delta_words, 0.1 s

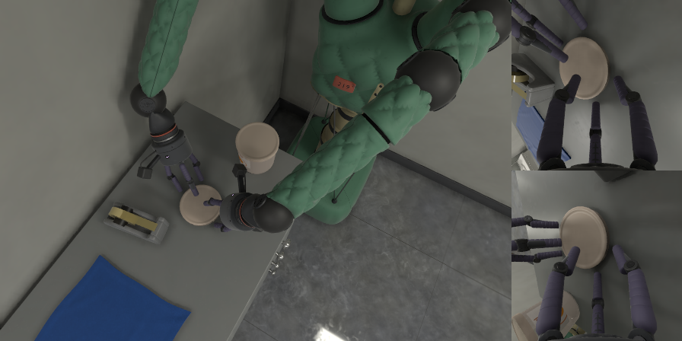R -159 801 313, 29 82 -50, -95 29 -8, 57. L -86 801 244, -51 82 26, 76 29 59, 57. Camera 824, 1 91 41, 100 -1 0

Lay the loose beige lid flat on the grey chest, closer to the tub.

R right 1 up 9 away 2 tipaway 0 open 1 L right 4 up 8 tipaway 0 open 1
